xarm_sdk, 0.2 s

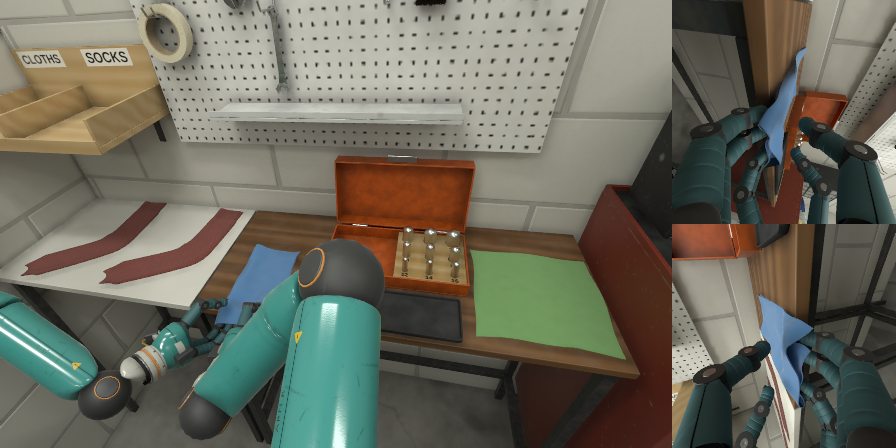R 553 -12 22, 93 9 -35, -35 1 -94, 30, tips 0 -23 146, 12 23 147, -12 24 146. L 556 66 22, 90 -38 -22, 24 -1 97, 32, tips 0 25 145, 12 -25 146, -12 -25 146. Base. Camera 149 -289 596, 77 18 -61, 17 -98 -7
right.set_servo_cartesian([553.1, -11.7, 21.7, -110.4, 2.4, -85.1])
right.set_gripper_position(201)
right.move_thumb(0.0, -23.4, 145.5)
right.move_index(11.5, 22.8, 146.6)
right.move_middle(-11.5, 24.1, 146.3)
left.set_servo_cartesian([555.8, 66.4, 22.2, 103.0, 4.7, 67.9])
left.set_gripper_position(217)
left.move_thumb(0.0, 24.8, 145.2)
left.move_index(11.5, -24.6, 146.2)
left.move_middle(-11.5, -24.6, 146.2)
base.move(0.0, 0.0, 0.0)

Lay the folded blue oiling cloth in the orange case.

right.set_servo_cartesian([552.2, -11.9, 20.0, -110.4, 2.4, -85.1])
right.set_gripper_position(144)
right.move_thumb(0.0, -18.4, 145.5)
right.move_index(11.5, 17.8, 146.7)
right.move_middle(-11.5, 20.1, 146.3)
left.set_servo_cartesian([554.8, 66.3, 19.6, 103.0, 4.7, 67.9])
left.set_gripper_position(170)
left.move_thumb(0.0, 20.8, 145.2)
left.move_index(11.5, -20.6, 146.2)
left.move_middle(-11.5, -20.6, 146.2)
base.move(-0.1, -0.1, 0.0)
